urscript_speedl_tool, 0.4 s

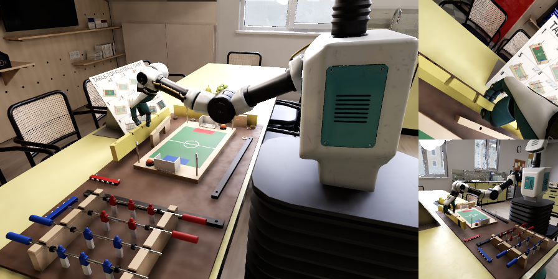R -268 444 1035, 17 98 -6, -94 17 31, 15, tips 15 31 124, 24 61 126, 6 62 125, -9 40 59, -21 39 53. Base. Camera 1286, 0 45 90, 100 0 0

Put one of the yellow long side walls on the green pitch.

speedl(in_tool([-0.001, -0.007, -0.030, 0.00, 0.00, 0.00]), a=5)
rq_move(254)
set_thumb([0.000, 0.000, 0.000])
set_index([0.000, 0.000, 0.000])
set_middle([0.000, 0.000, 0.000])
set_ring([-0.002, 0.004, -0.003])
set_little([0.000, 0.004, -0.003])
set_base([0.000, 0.000, 0.000])
